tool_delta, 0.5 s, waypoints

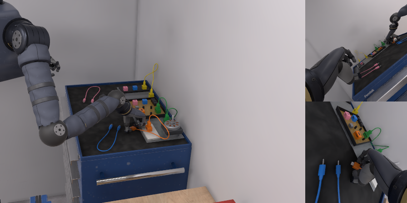R -34 842 1381, 10 99 -5, 62 -2 78, 17, tips 17 25 107, 17 69 107, 6 44 74, -10 40 66, -21 39 59. L -432 718 1680, 74 67 -3, -67 74 4, 8, tips 17 -30 106, 18 -64 108, 6 -43 74, -10 -40 66, -21 -39 60. Base. Camera 841, 3 45 89, 100 -6 0

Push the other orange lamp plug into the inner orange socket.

R500500501500500500491t501505500i501491501m500500500r500500500l500500500 L500500500500500500501t500500500i500500500m500500500r500500500l500500500 B500500500
